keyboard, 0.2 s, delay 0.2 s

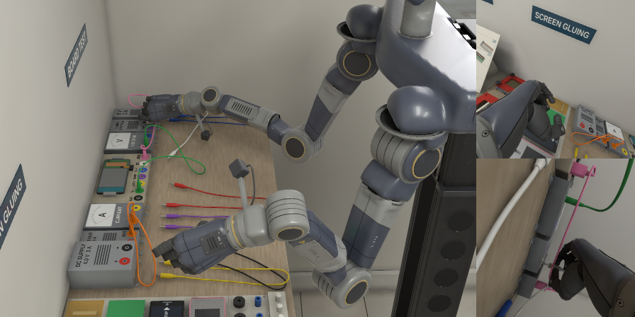R -270 938 1681, -58 36 73, -80 -5 -60, 0, tips 17 36 106, 19 56 108, 7 45 62, -10 43 56, -22 42 50. L -114 756 871, -52 59 62, 76 0 65, 14, tips 17 -27 106, 17 -68 108, 6 -44 74, -10 -40 66, -21 -39 60. Base. Camera 999, 0 55 84, 100 -1 0

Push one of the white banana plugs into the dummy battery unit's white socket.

R> a3 f1 w1
